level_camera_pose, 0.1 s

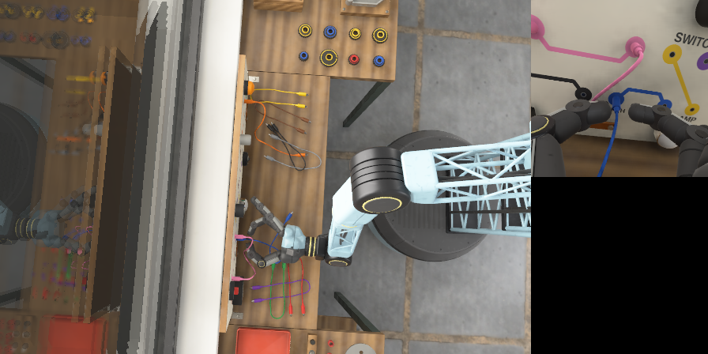R -45 1369 -70, -99 7 12, 11 -14 99, 19, tips 0 -22 158, 30 123 158, 0 21 160, -30 117 164. Base. Camera 1467, 1 100 9, 100 -1 0
R489842233401507512511486599019t500500500i500500500m500500500r500500500 B500500500

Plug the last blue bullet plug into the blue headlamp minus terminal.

R490841232403522513510487599025t500497500i500501499m500502500r500505496
